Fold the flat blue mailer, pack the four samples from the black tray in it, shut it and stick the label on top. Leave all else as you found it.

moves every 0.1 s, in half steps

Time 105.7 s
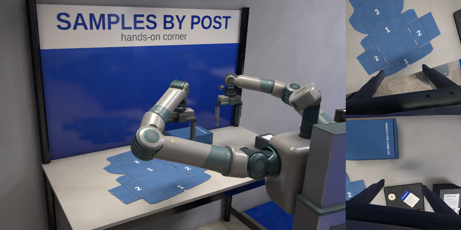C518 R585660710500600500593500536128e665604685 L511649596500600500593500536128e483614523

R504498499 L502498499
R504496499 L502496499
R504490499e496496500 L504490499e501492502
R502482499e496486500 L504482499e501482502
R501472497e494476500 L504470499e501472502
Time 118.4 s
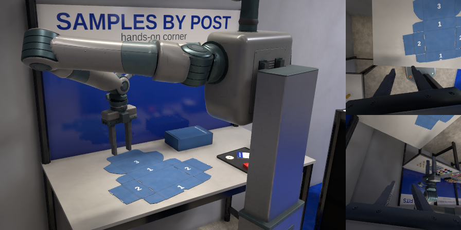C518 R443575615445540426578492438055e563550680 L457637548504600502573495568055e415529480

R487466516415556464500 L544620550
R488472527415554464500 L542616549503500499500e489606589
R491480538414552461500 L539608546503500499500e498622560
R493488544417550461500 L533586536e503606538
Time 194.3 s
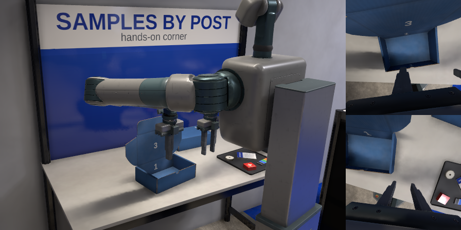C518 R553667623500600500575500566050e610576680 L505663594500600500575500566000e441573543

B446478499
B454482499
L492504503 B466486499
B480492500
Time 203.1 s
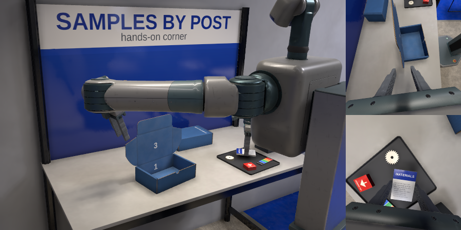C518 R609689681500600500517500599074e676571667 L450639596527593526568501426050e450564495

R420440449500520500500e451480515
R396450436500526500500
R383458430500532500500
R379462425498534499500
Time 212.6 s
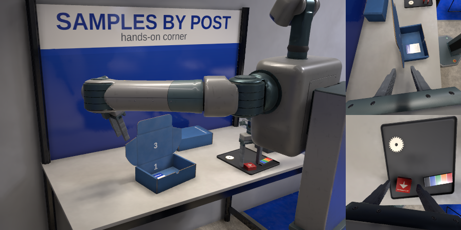C518 R607693646500600500593500537089e676578666 L450639596527593526568501426050e450564495

R501522498502500501497
R501510498502500501497
R501502498502500501497
R500498500500500500497
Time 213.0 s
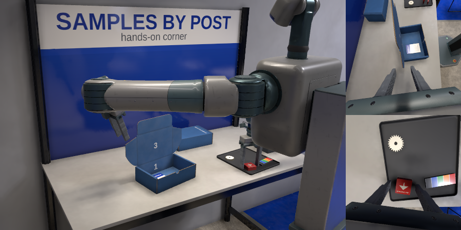C518 R607695646500600500593500537084e675580666 L450639596527593527568501426050e450564495

R501498498500500500497
R500498500500500500497
R501498498500500500497
R501498498500500500497
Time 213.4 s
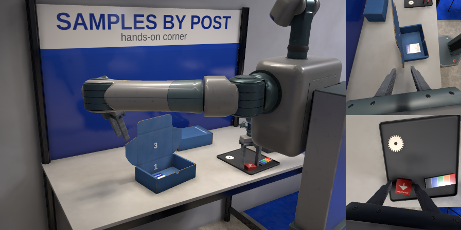C518 R607695647500600500593500537077e675580666 L450639596527593527568501426050e450564495

R501498498500500500497
R501498498500500500497
R501498498500500500497
R501498498500500500497
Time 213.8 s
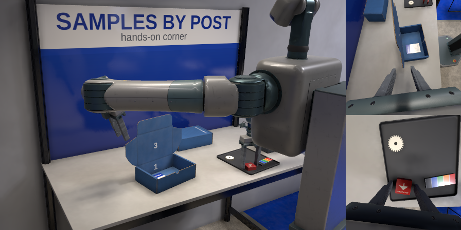C518 R607695647500600500593500537071e675580666 L450639596527593527568501426050e450564495

R501498498500500500497
R501498498500500500497
R501498498500500500497
R501498498500500500497
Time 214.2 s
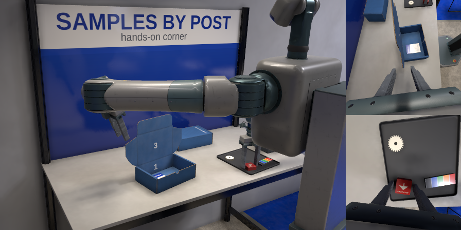C518 R607695646500600500593500537065e675580666 L450639596527593527568501426050e450564495

R501498498500500500497
R501498498500500500497
R501498498502500501497
R501498498502500501497
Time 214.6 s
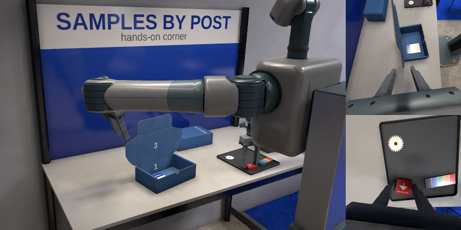C518 R607695647500600500593500537059e675580666 L450639596527593527568501426050e450564495

R501500498500500500497
R501500498500500500497
R501500498500500500497
R501498498500500500497
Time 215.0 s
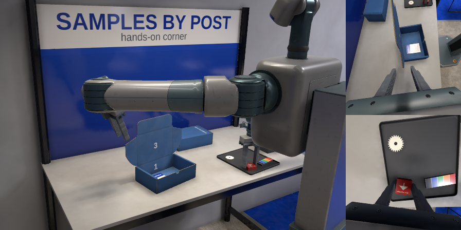C518 R607695646500600500593500537053e675580666 L450639596527593527568501426050e450564495

R501498498500500500497
R501498498500500500497
R501498498500500500497
R501498498500500500497
hold
R501498498500500500497
hold
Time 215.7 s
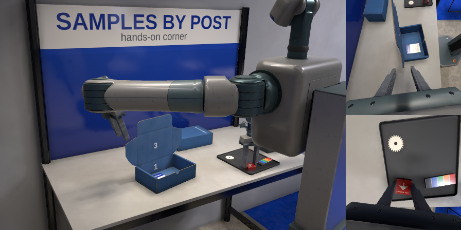C518 R607695646500600500593500537049e675580666 L450639596527593526568501426050e450564495

hold
R501486498
R498472499500500500497
R489452499500498500500
R476438499500496500500
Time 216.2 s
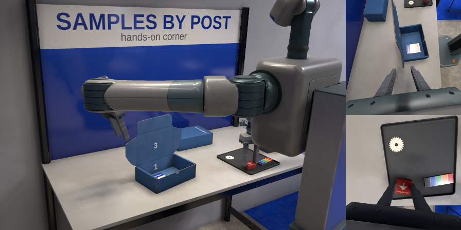C518 R607692647500600500593500538049e676578666 L450639596527593526568501426050e450564495

R448434495500492500500
R420438494500488500500
R391448493500486500500
R375454493500484500500
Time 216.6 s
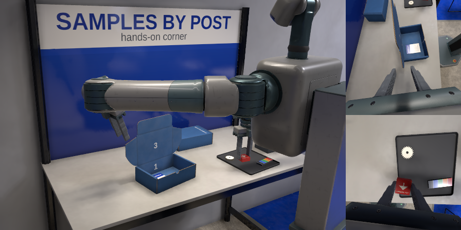C518 R596682646500600500590500543049e668575668 L450639596527593527568501426050e450564495

R368456494500482500500e373490522
R368456494500482500500e367482516
R368458494502482501500
R368458494502482501500
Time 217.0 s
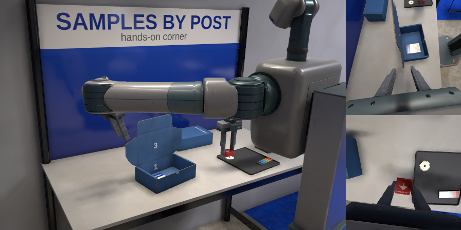C518 R574675646500600500586500552049e647573671 L450639596527593526568501426050e450565494

R367466496502482501500
R365474499499482502500
R364482501499482502500
R364488501499482502500
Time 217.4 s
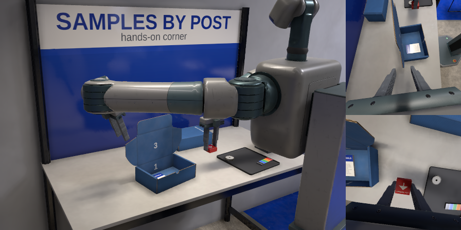C518 R551671646500600500580500560049e627572670 L450639596527593527568501426050e450565494

R366492493502484501500e373504467
R371496480502486501500e374506461
R377498458e379510455
R385502440e380514449
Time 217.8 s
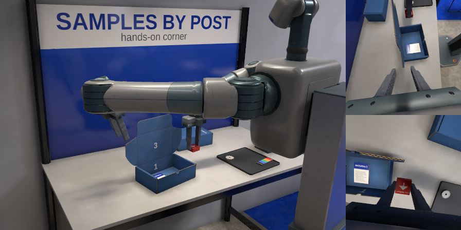C518 R529670643501600500574500567049e606573664 L450639596527593526568501426050e450565494

R392508426
R400518423
R416540431
R434562445
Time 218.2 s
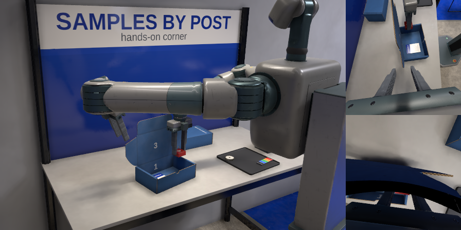C518 R512673631501600500574499567049e589577655 L450639595527593527568501426050e450565494

R459586463
R475596478e462566455
R492592489e477560466
R498576495e485548472
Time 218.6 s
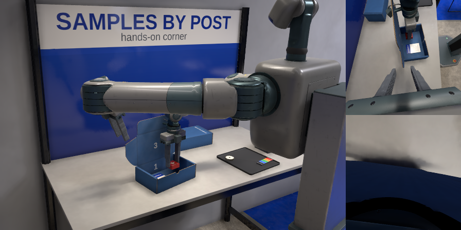C518 R506688626501600500574499567049e581587647 L450639595527593527568501426050e450565494

R501550498
R502530501499500502512
hold
hold
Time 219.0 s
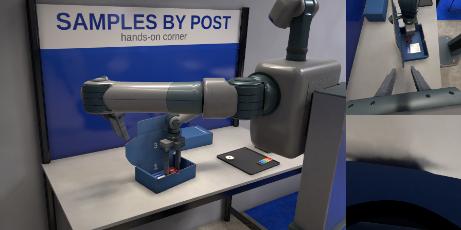C518 R506695626500600500574500567061e581591645 L450639595527593527568501426050e450565494

hold
R503498499
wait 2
R503482499
R503462499
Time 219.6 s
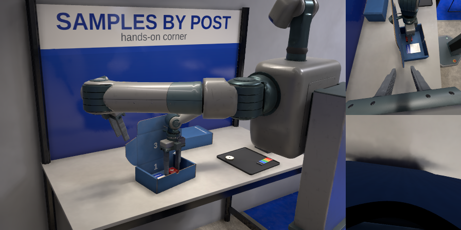C518 R506695626500600500574500567061e581591645 L450639595527592527568501426050e450565494

R505430503502498501500
R512406504500496500500
R528396515500488500500e525432538
R546400529500480500500
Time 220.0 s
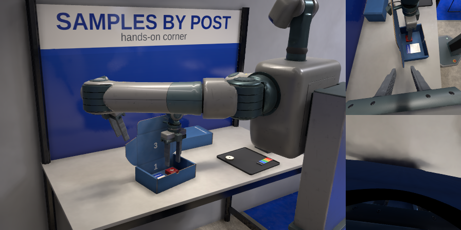C518 R507682627500600500573500569061e583583650 L450639595527592527568501426050e450565494

R572422549500470500500
R593446564500462500503
R604468577500458500500
R610482583501456498512e604478552
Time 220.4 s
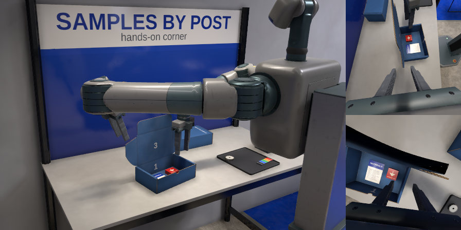C518 R520671636499600500558500582064e597575660 L450639595527592527568501426050e450565494

R612492579501456498500e605482546
R618496568501454498503e603478540
R626502552499454497500
R632502537498456499500
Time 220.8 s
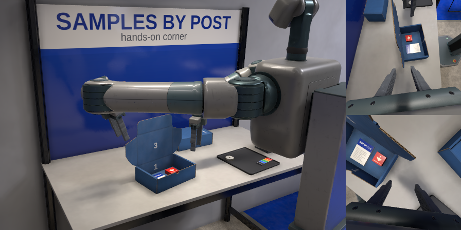C518 R538671648500600501535500594079e616571667 L450639595527592527568501426050e450565494

R636504528500456500500
R640504526500456500500
R639506523501456498500e621488514
R639506523501456498500e622486508
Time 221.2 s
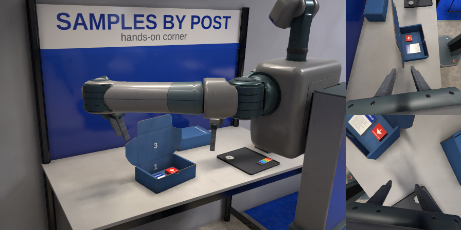C518 R561672653499600500510500599079e637570671 L450639596527593527568501426050e450565494

R638506520501456498500e623486501
R640506521501456498500e629486495
R640506521500456500500
R639506523500456500500
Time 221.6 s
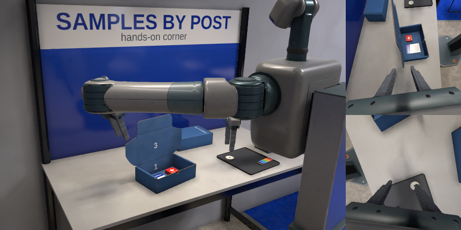C518 R584673657499600500484499599079e659567671 L450639596527593527568501426050e450565494

R639504523501456498500
R637504522501454498500
R638504520501454498500
R638506520501456498500
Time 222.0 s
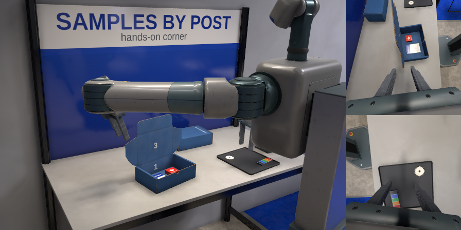C518 R606674661499600500460499591079e682566665 L450639596527593527568501426050e450565494

R634506520501458498500
R626506518501460498500
R603504515500466500500
R576502510500476500500
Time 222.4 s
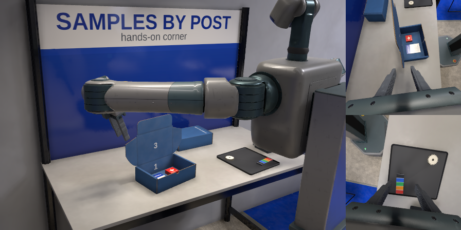C518 R627675664499600500440499580079e701566656 L450639596527593527568501426050e450565495

R542500506500486500500
hold
hold
hold
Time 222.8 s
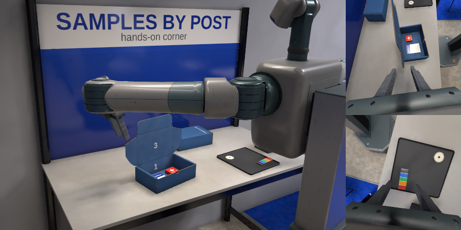C518 R632675665499600500435500576079e706566653 L450639596527593526568501426050e450565495

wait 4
R499496497
hold
hold
R499516497500500500497
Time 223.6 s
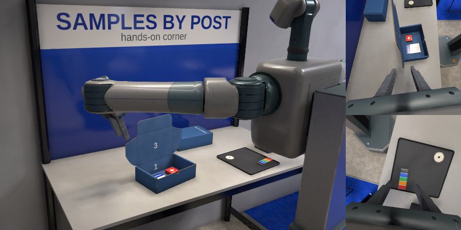C518 R632675665500600500435500576079e706566653 L450639596527593526568501426050e450565495

R499536497501498498500
R500564496501498498497
R502580496
R500584496500498500497
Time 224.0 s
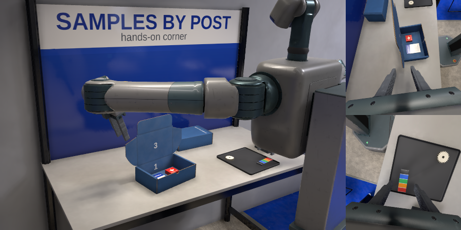C518 R632684665500600500434500575073e701568656 L450639596527593526568501426050e450565495

R502578496
R501560498500500500497
R502544496
R501524498502500501497
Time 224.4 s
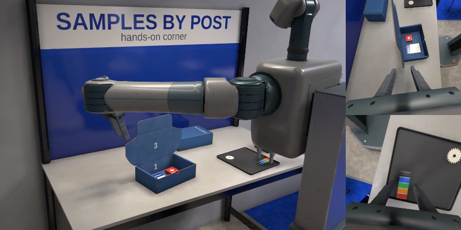C518 R632695665501600500434501575067e696572658 L450639596527593526568501426050e450565495

hold
hold
R499498497500500500497
hold
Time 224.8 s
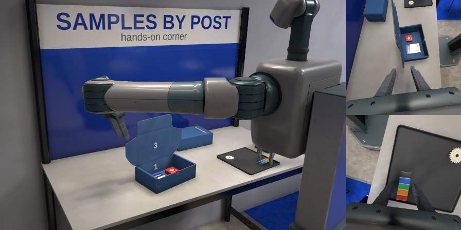C518 R632697665500600500434500575061e696573658 L450639596527593526568501426050e450565495

R499498497500500500497
hold
R501498498500500500497
hold
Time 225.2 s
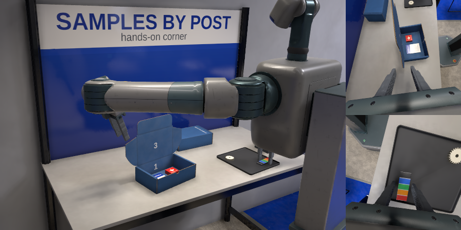C518 R632697665500600500434500575055e696573659 L450639596527593526568501426050e450565495

R501498498500500500497
hold
R501498498500500500497
hold
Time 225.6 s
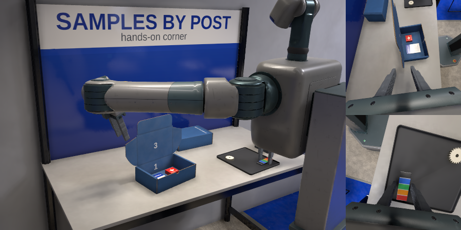C518 R632697665500600500434500575049e696573659 L450639596527593526568501426050e450565495

R501498498500500500497
hold
R499498497500500500497
hold
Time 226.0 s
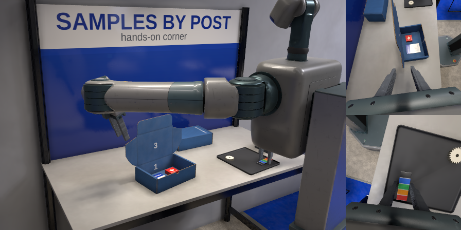C518 R632697665500600500434500575043e696573659 L450639596527593526568501426050e450565495

R499498497500500500497
hold
R501498498500500500497
hold
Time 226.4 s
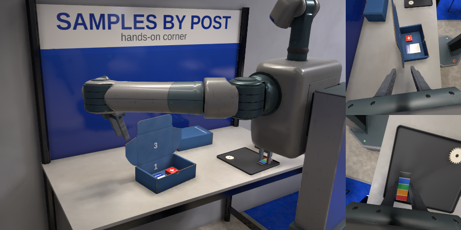C518 R632697665500600500434500575037e695573659 L450639596527593526568501426050e450565495

R501498498502500501497
hold
R501498498500500500497
R501498498500500500500
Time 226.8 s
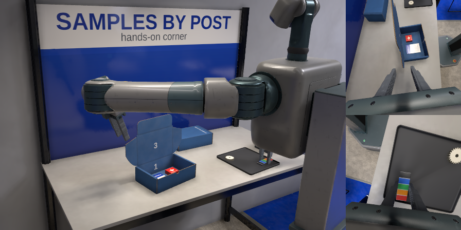C518 R632697665500600500434500575036e696573658 L450639596527593526568501426050e450565495

hold
hold
R501486498
R499472497
R491452495500504500500
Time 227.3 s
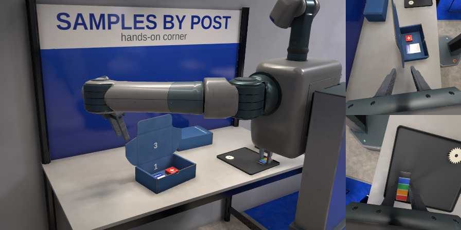C518 R632695665500600500434500575036e696572658 L450639596527593526568501426050e450565495

R480438492500510500500
R456438484500520500500
R436448476500530500500
R415460469500540500500e435498534
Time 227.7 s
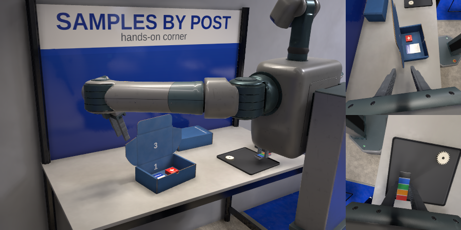C518 R626686663500600500441500581036e696570658 L450639596527593527568501426050e450565495

R404468463500544500500
R397472464500548500500
R396472461500548500500
R396474461500548500500
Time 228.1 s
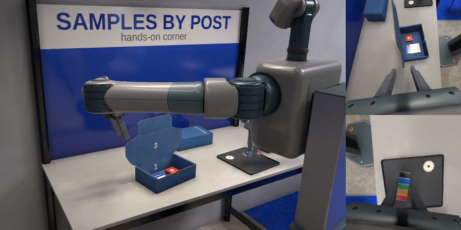C518 R610682658500600500464500593036e683571664 L450639596527593526568501426050e450565495

R396474461499548502500
R396474461499548502500
R398474462499550502500e396508522
R396474461499550502500
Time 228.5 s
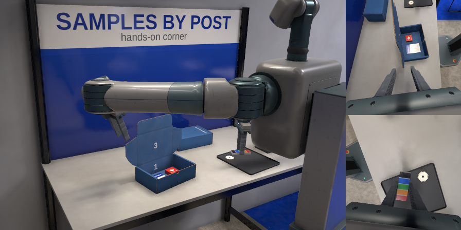C518 R595678652500600500488500599036e668573669 L450639596527593526568501426050e450565495

R398474462500548500500
R396472461500548500500 L502498496
R398474462500548500500
R396474466499550502500e393504503
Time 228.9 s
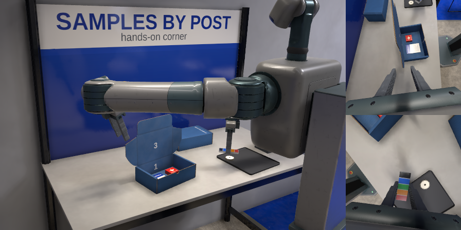C518 R576674646500600500519500598036e650575671 L450639596527593526568501426050e450565494

R397478469499550502500
R394480478499548502500
R392484486500548500500
R392488495500548500500
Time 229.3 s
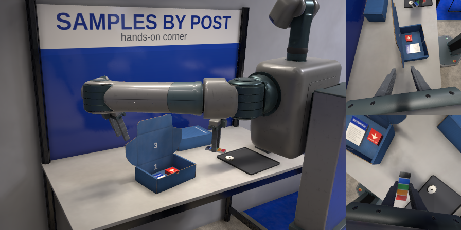C518 R558671642500600500546500589036e633575670 L450639595527593527568501426050e450565494

R391492497499548502500
R390494494499544502500
R390494485499540502500
R391496466502530501500e390512465
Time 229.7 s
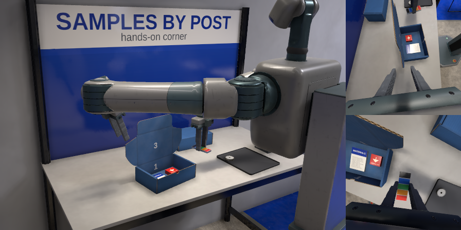C518 R540670641500600499567500574036e617578667 L450639595527593526568501426050e450565494

R393498446502520501500e384510458
R394500427e384512450
R393500415e381514442
R393502410e385518435
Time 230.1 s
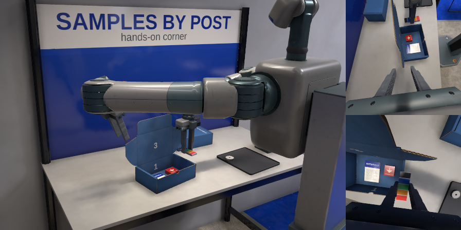C518 R522670631501600500574500568036e598580660 L450639595527593527568501426050e450565494

R394502409e384516428
R396506410e390518422
R401512412e394520418
R414532423
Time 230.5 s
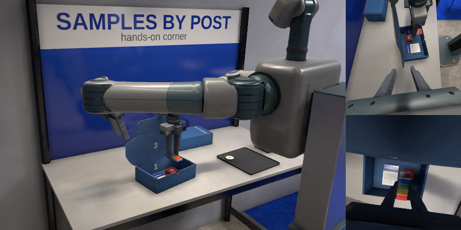C518 R504672616501600500573499568036e580582647 L450639595527593527568501426050e450565494

R431556437
R454582458
R473596474
R489592490
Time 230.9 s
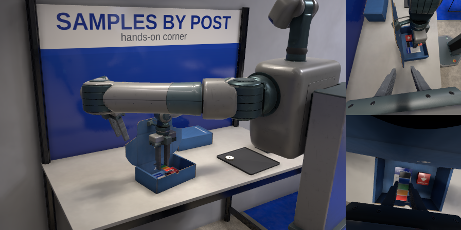C518 R494683608501600500573499568036e570590636 L450639595527592527568501426050e450565494

R498576495e490544468
R503552499
R503530499499502502512
R504514500
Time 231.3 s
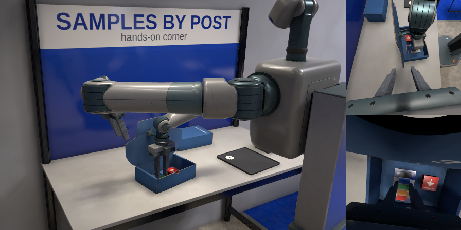C518 R493694607500600500573500568045e569596632 L450639595527593527568501426050e450565494

hold
R502500501500500500500
hold
hold
